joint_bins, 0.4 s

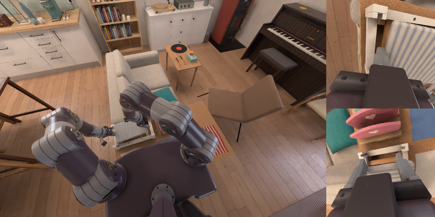R joints -41 50 24 89 -40 34 170, 387 -9 189, 11 -38 -92, -99 1 -13, 72. L joints 26 52 48 70 63 24 -88, 406 267 90, 12 -34 -93, -5 -94 34, 0. Torso joints 865. Base. Camera 8 -18 966, 50 -16 -85, -30 -95 0

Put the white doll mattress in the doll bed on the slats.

131 130 128 128 129 124 124 195 127 128 129 128 129 125 128 0 128 128 128 128
